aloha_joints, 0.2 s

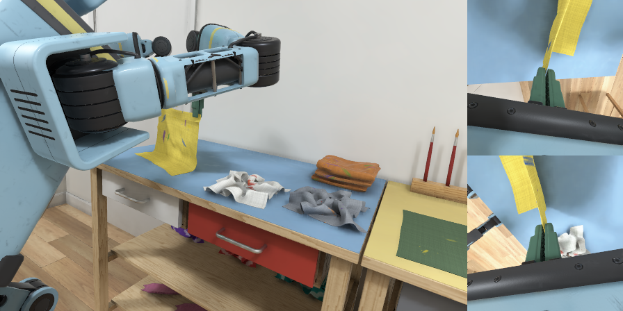R joints 141 28 -88 94 106 -100 -4, 520 -118 969, 0 -1 -100, 95 -32 0, 3. L joints 139 20 -88 69 101 -102 -59, 610 129 972, 0 0 -100, -94 33 0, 2. Torso joints 293. Base. Camera -199 -667 1058, 85 47 -23, 50 -86 9
[2.431, 0.352, -1.533, 1.197, 1.758, -1.776, -1.037, 0.02, 2.469, 0.493, -1.530, 1.633, 1.849, -1.741, -0.072, 0.03, 0.293, 0.000, 0.000, 0.000]

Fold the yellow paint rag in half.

[2.411, 0.318, -1.539, 1.131, 1.737, -1.762, -1.073, 0.00, 2.448, 0.491, -1.538, 1.600, 1.821, -1.732, -0.107, 0.05, 0.293, 0.000, 0.000, 0.000]
